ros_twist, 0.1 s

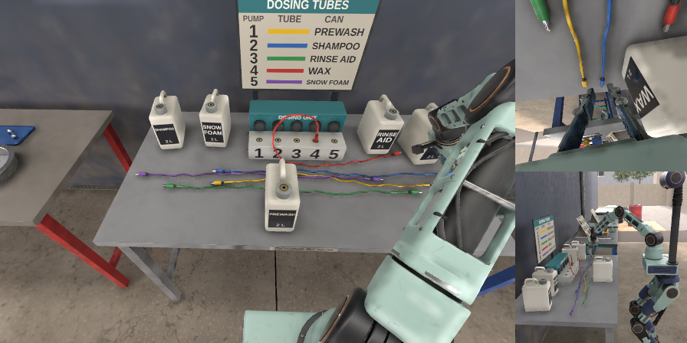R 574 -495 855, 17 -57 -80, 96 28 1, 30. Base. Camera -2 137 1450, 66 2 -75, 3 -100 0

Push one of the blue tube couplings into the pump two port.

twist: {linear: {x: 0.042, y: -0.077, z: -0.062}, angular: {x: 0.00, y: 0.01, z: 0.19}}
gripper: {position: 0.030}
cmd_vel: {linear: {x: 0.000, y: 0.000}, angular: {z: 0.00}}
